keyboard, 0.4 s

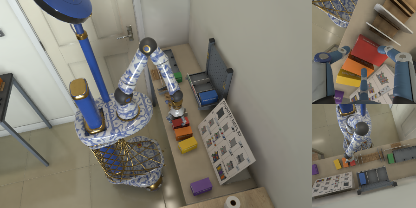R 40 1320 887, 1 100 0, 97 -1 23, 75, tips 0 -46 147, 39 22 147, -39 23 146. Base. Camera 2217, -6 79 61, 100 8 0

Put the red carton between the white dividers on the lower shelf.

> f22 z2
